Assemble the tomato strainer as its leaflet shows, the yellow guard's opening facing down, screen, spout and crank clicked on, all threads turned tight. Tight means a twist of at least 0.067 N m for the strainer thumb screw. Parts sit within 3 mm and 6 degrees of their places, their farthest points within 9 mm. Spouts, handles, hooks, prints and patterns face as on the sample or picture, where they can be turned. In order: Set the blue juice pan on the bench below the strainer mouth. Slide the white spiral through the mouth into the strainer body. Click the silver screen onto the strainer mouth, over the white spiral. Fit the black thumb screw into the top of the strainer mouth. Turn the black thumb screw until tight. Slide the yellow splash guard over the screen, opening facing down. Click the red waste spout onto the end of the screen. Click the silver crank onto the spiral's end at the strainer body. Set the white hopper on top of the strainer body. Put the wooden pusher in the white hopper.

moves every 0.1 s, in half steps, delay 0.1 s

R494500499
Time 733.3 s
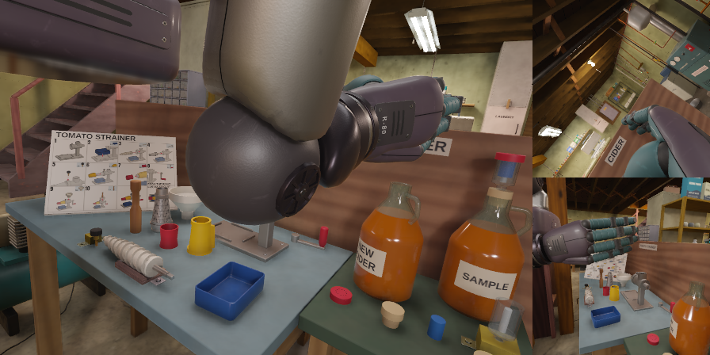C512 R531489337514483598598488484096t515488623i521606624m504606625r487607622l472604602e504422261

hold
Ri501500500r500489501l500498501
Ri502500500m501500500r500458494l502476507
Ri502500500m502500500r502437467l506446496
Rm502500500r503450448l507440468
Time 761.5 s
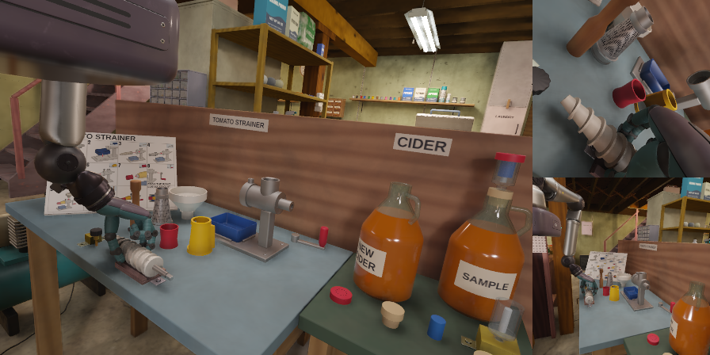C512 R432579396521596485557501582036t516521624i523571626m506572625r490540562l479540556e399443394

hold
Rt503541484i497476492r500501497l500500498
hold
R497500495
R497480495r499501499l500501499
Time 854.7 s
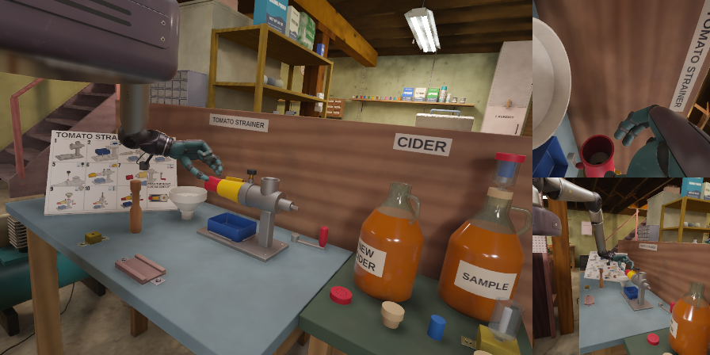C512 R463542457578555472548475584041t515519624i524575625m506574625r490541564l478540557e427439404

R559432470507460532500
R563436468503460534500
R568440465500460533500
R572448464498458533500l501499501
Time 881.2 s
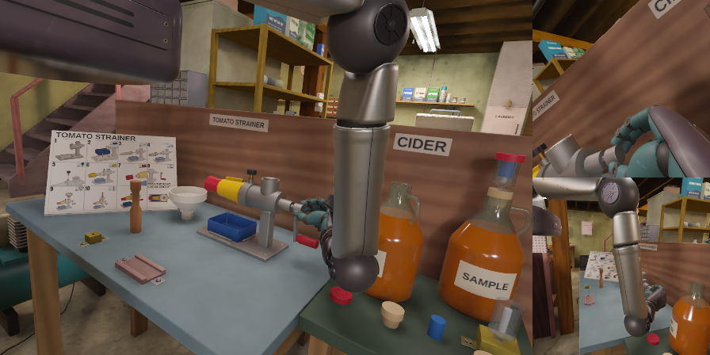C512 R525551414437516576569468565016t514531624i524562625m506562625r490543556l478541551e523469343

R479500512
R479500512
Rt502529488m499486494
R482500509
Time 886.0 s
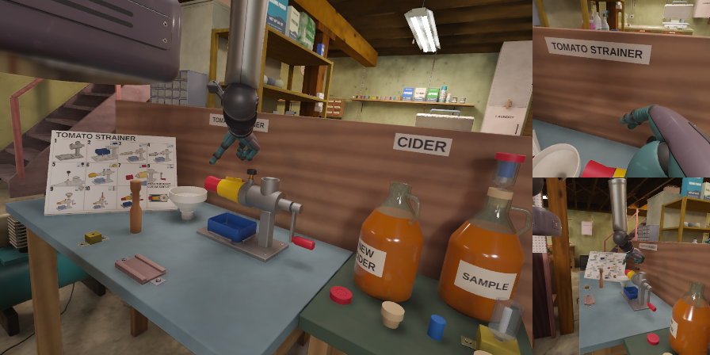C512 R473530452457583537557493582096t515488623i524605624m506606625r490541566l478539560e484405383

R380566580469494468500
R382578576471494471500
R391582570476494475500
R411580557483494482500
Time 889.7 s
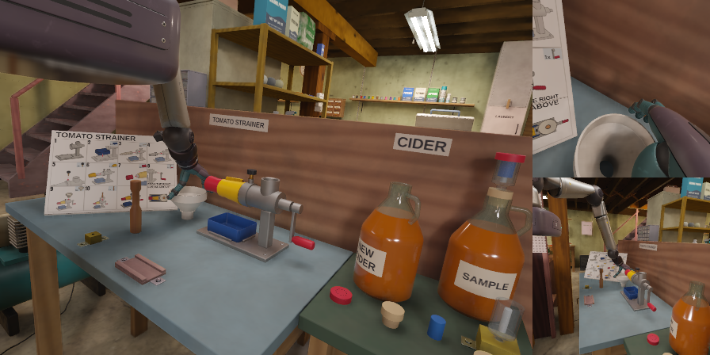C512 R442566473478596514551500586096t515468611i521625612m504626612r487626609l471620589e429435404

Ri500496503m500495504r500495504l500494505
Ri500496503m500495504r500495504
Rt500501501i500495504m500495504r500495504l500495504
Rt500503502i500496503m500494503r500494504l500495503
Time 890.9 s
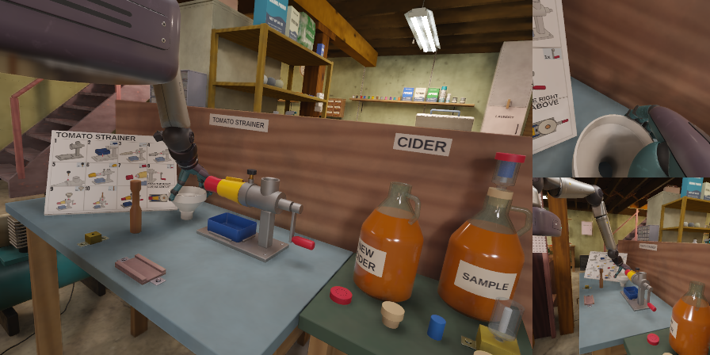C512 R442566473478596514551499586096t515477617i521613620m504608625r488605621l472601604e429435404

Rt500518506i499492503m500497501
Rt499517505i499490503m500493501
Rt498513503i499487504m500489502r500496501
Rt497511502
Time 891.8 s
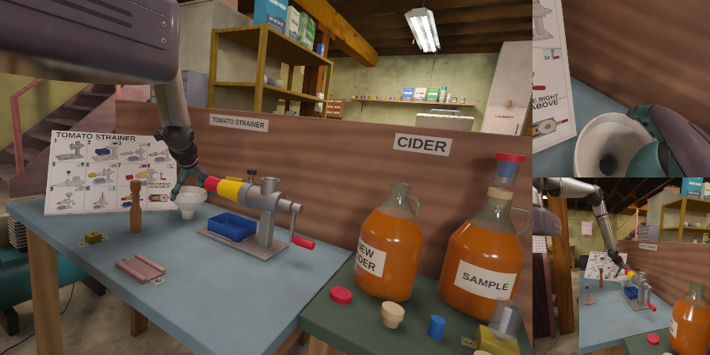C512 R442565473478597513551500586096t516485621i521613620m504611624r487605621l472603603e430434404

R516378484e534410482
R524362479t496510502r501496501e550394474
R532356472e562388466
R542358465e574390460
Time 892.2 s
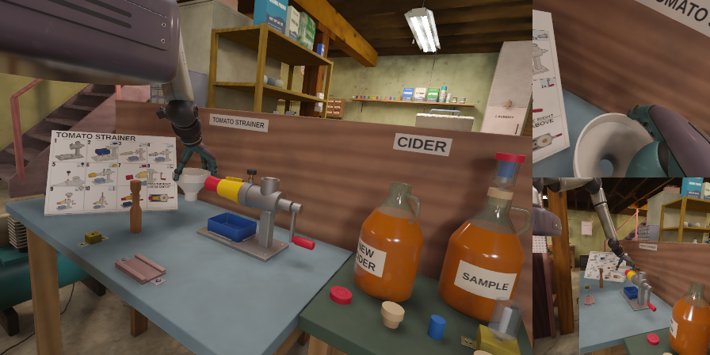C512 R445547471478596514551499586096t515484621i521612620m504610624r487605621l472603603e430419400

R554362455e589396453
R569374445e604404447
R579384438
R589394431t496509502i499487505m502488502
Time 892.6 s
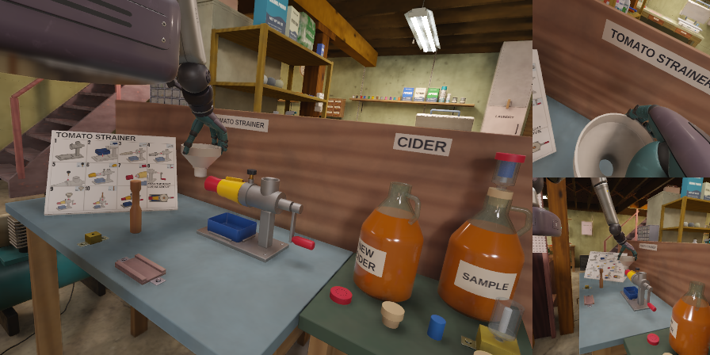C512 R454526465478596514551499586096t515484621i521612620m504610624r488605621l472603603e438399391

R594402425
R599410422
R603416420
R608426416
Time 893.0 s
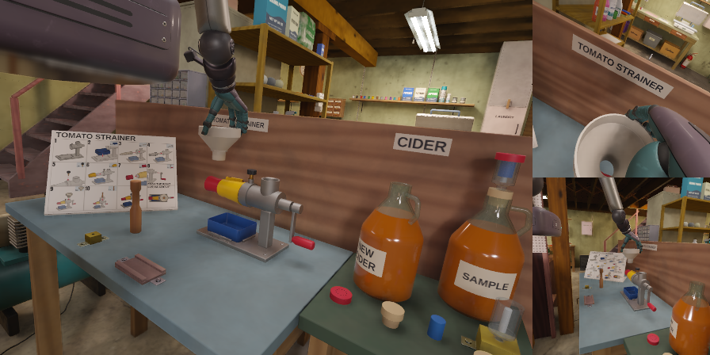C512 R469510454478596514551499586096t514483621i522612621m504610624r488605621l472603603e454384378

R613440413
R616466411t499510502
R621494410
R617528413
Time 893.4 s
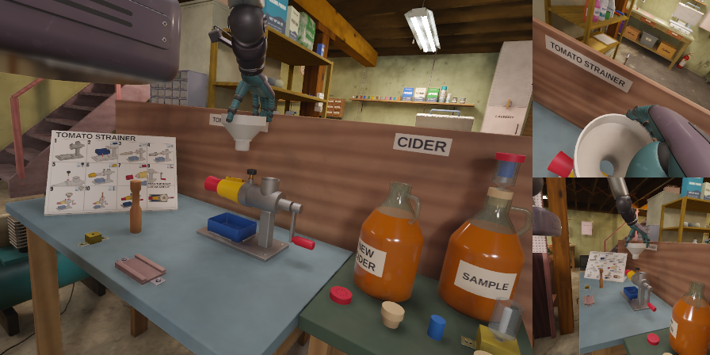C512 R486502441478597514551500586096t514483621i522612621m504610625r488605621l472603603e471376361

R607552419501500502500
R582568436
R557570455
R528554474
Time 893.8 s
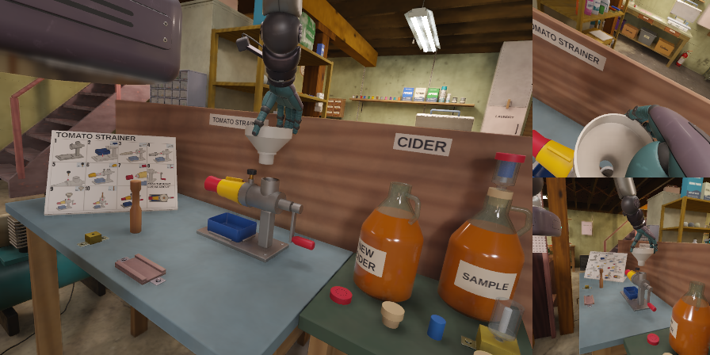C512 R503509430477596514551500586096t515484621i522613621m504610625r488605622l472603603e490381351

hold
hold
R499504496
hold
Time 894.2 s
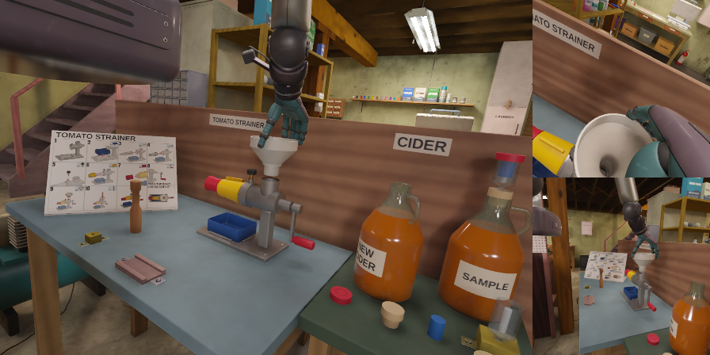C512 R505514428477596514551500586096t515484621i522613621m504610625r488605622l472603603e496386351

Rt499509502i497486504r500496501
R498504497
R496514498
R496528498
R496542498
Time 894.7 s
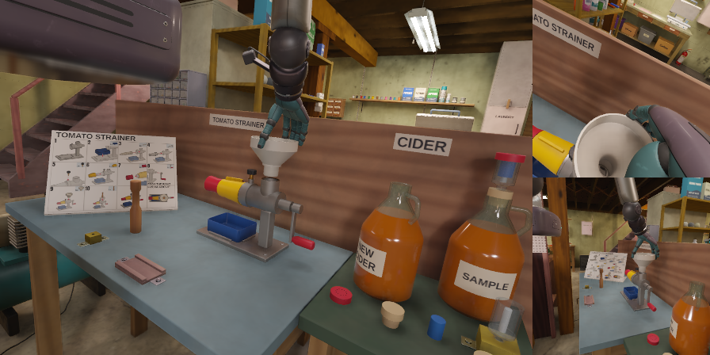C512 R505515428477596514551500586096t516484621i521612621m504610625r487604622l472603603e496386351

R498552497
R498552497
R497550495t496510502i499487504r501497501
R496538498
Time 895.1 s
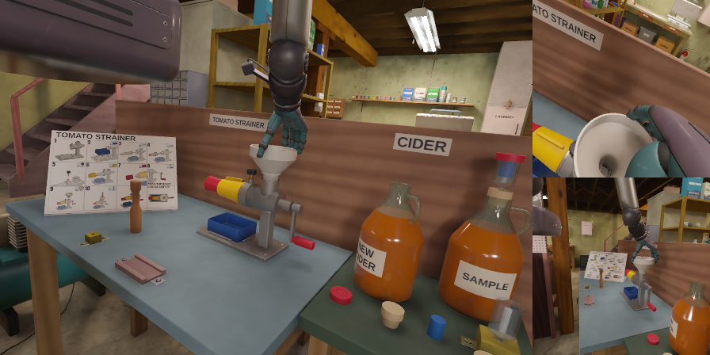C512 R506521428477596514551499586096t517484621i521612621m504610625r487604622l472603603e498391355

R496526498
Rt499515503i499491503m500493501r500498500
hold
hold
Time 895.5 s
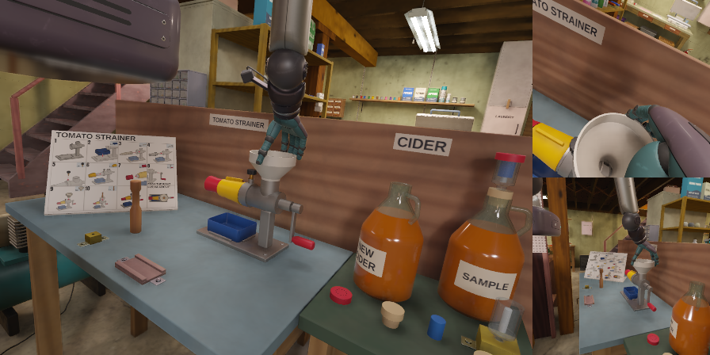C512 R506524428477596515551499586096t517484621i522612620m505610624r488604622l472603603e499393358

R498508497
R498502497t498511502i499492503m500494501r500499501
Rt499503501i500497501m500498500r500499500
Rt500498499i500501499m500501499r500501500l500501499
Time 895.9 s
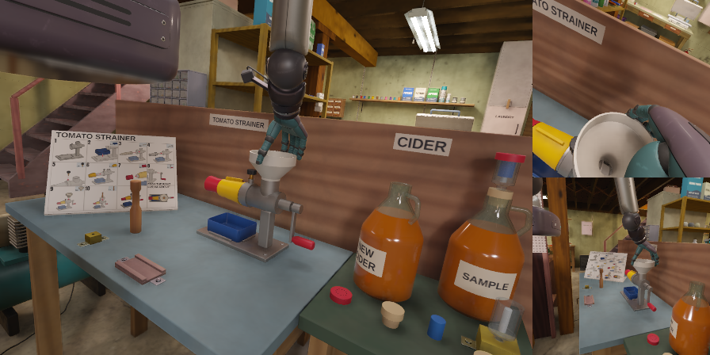C512 R506524428477596514551499586096t518485621i522613620m504611624r488605621l472603603e499393357

Rt500496498i500503498m500503498r500503500l500503498
R498502497r500503500l500504498
R498500497
R498496497t499498499i500505497m500508495r500509495l500508494
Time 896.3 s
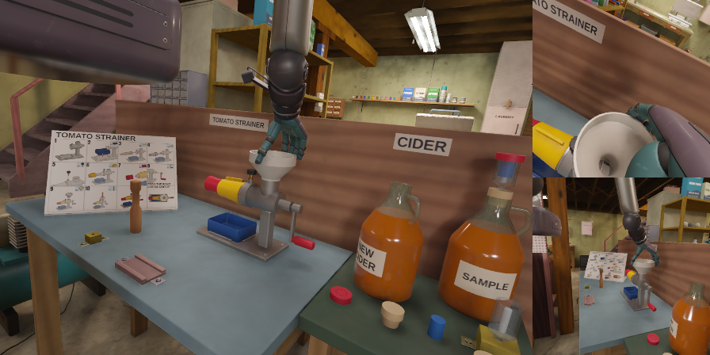C512 R506524428477596514551500586096t519480619i522616618m504614622r488608621l472607601e499393357

R501478494t498494496i499503497m500508494r500513491
R503460491t499498499i499493504m500493503r500491501l500497502
R492440488503502501500t498511506i499488508m500486507r500487505l500485509
R469432489504506502500t498512506r500491505
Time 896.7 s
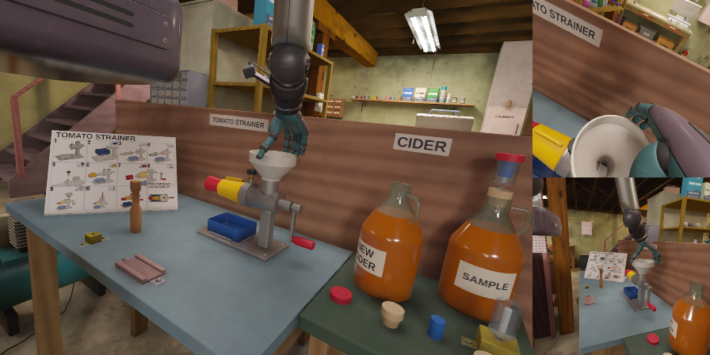C512 R506521428477596514551500586096t517477617i521615619m504615621r488610618l472607600e499391355

R431440490505512504500i500486505m500493502r500492502l500490505
R394454496506520506500t499512503i500486503m500503499r500487500l500489503
R369470498509526506500t500510502m500505498l500488502
R357484499512532507500t500507501i500488500r500488500l500495501
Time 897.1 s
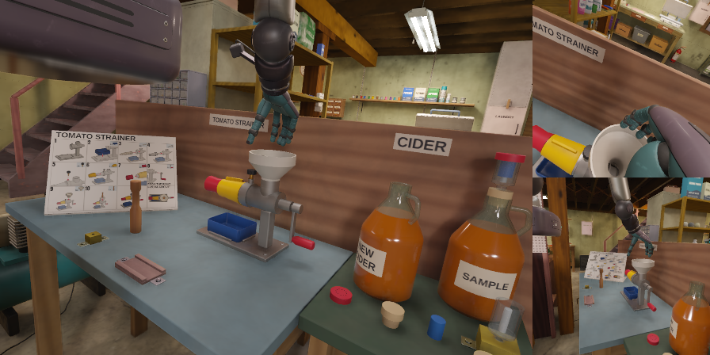C512 R496511427476595518557499582095t515493624i521597626m504608624r488595621l472588610e489382354

R354498496513536508500t500507500i500489500r500487500l500499499
R354510494514540510500t500511500i500490500r500494500l500498499
R356522493514544510500t500511500i500491500r500495500
R356532493514544510500t500511500i500496500r500497500
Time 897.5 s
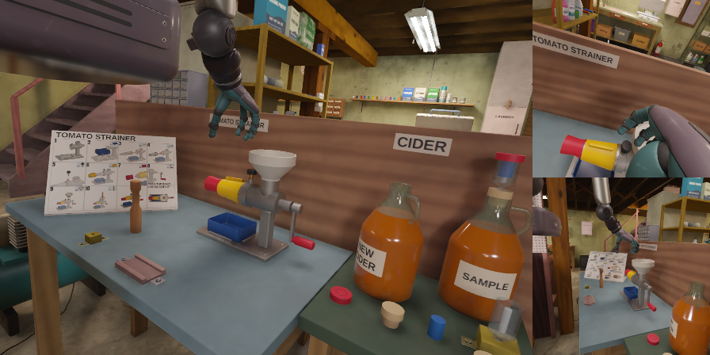C512 R473510428476592530572496570078t515504625i521585626m504611623r488583621l473583609e469378365

R359540493514546510500t500503500i500496500
R359548493514546510500t500502500m500497501r500509500l500510499
R363556493514544510500t500503500m500495503r500499500l500504501
R365564491514544510500m500489502l500497500e402592584
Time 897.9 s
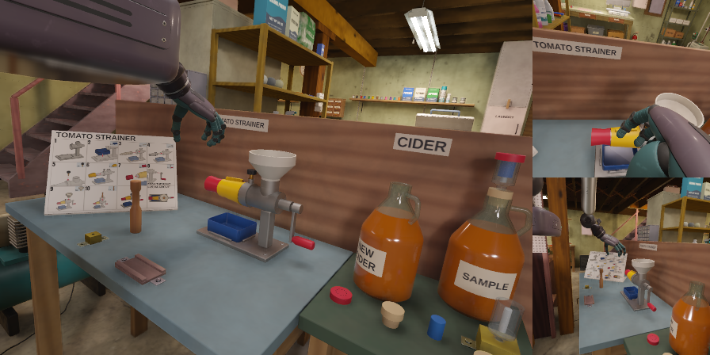C512 R452516428479588542586496550069t515511625i521580626m504609623r488585622l472588609e453385379

R369572491513540508500t500503500m500489501r500495500l500494500
R372578491513538508500m500488500l500496500
R377584493510534508500m500488500
R384586495510530508500m500488500
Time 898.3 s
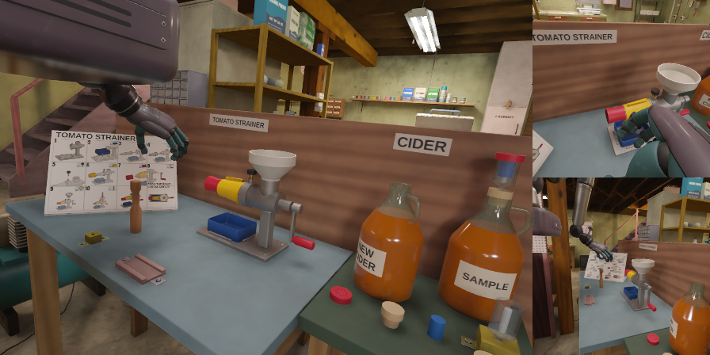C512 R432527428486584552595498530058t515514625i521579626m504595625r488580622l472582609e435399391

R408582503506522506500m500488500
R435570510505514504500t500503499i500498499m500501500
R463548510t501511499i500495499m500501500
R483528507t500501500i500499500m500499500
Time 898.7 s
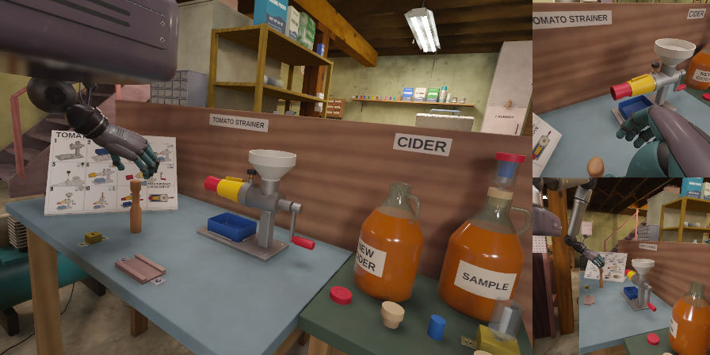C512 R418539430490582557598499519051t515516624i521578625m504586625r488580622l472582610e423415397

Rt500504500i500498500m500494500
Rt500494500i500503500m500493500
Rt500495500i500503500m500496500
hold
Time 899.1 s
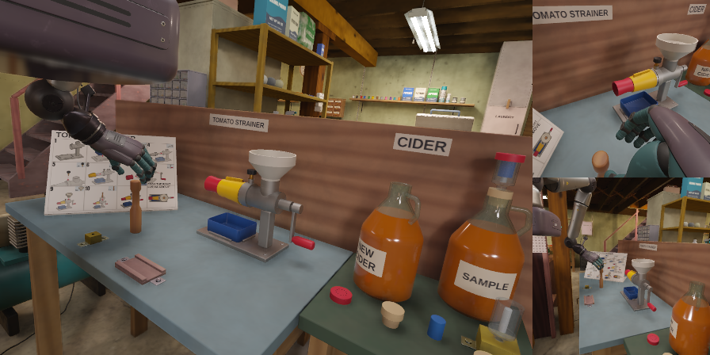C512 R416541431490581557598500518046t515518624i521577625m504580625r488580622l472582610e421419398

hold
hold
R501500494
hold
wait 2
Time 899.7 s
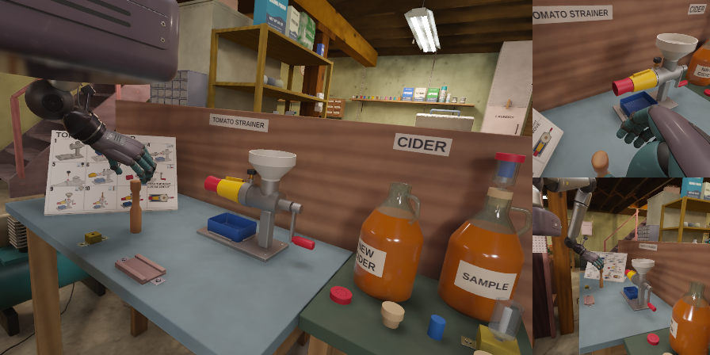C512 R417541430490581557598500518050t515515624i521579625m504580625r488580622l472582610e421419398

hold
R497516507
R497530517t500505500i500495500m500495500r500495500l500497500
R493546526
R494552530t500505500i500495500m500495500r500495500l500497500
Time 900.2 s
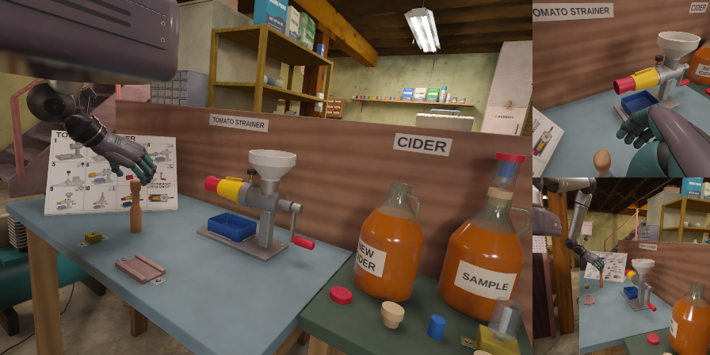C512 R416543432490581557598500518045t515517624i521577625m504577625r488578622l472580610e421420399

R494552530t500501500i500499500m500499500r500497500l500496500
R494544528t500507499i500497499m500498499
R495530518t500502500i500499500m500499500
Rt500508499i500496500m500497500
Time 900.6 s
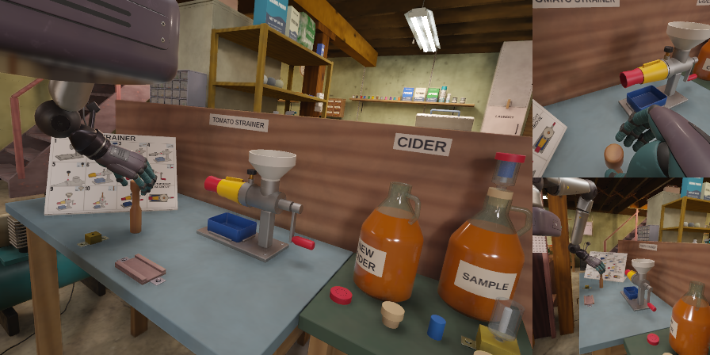C512 R415551437490581557598500518036t515522624i521573625m504574625r488574622l472576610e420427400

R498508501t500501500i500500501m500500501
Rt500503500i500496500m500495500r500495500l500496500
Rt500501501i500496500m500495500
Rt500502501i500495500m500495500r500495500l500496500
